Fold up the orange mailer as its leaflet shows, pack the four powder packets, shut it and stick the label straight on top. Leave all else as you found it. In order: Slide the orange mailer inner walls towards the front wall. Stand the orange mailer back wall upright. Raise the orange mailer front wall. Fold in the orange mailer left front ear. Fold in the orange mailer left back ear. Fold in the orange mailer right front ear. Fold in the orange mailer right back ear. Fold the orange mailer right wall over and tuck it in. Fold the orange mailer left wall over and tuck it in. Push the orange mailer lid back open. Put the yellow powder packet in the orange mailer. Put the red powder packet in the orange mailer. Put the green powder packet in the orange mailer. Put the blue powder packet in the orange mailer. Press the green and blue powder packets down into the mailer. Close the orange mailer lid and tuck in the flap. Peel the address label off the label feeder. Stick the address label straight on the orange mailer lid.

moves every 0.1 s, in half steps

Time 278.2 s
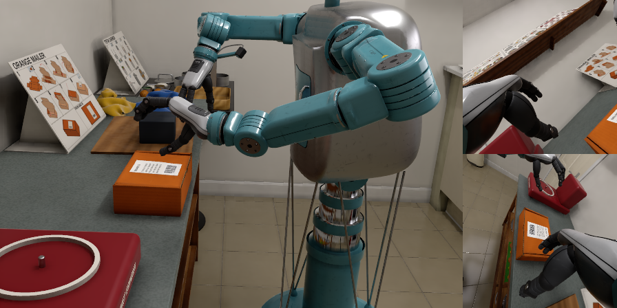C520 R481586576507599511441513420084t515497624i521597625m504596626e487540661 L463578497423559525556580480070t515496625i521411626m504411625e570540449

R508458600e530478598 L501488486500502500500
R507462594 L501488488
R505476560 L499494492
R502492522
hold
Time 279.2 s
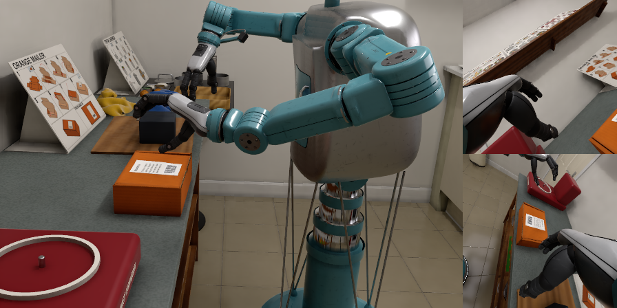C520 R482579592508599512442514420084t515497624i521597625m504596626e493536678 L463576495424559526556581480070t515496625i521411626m504411625e572538449

hold
hold
hold
hold
hold
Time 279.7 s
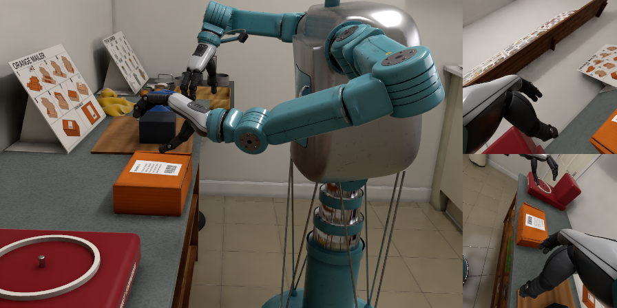C520 R482579592508599512442514420084t515497624i521597625m504596626e493536678 L463576495424559526556581480070t515496625i521411626m504411625e572538449

done
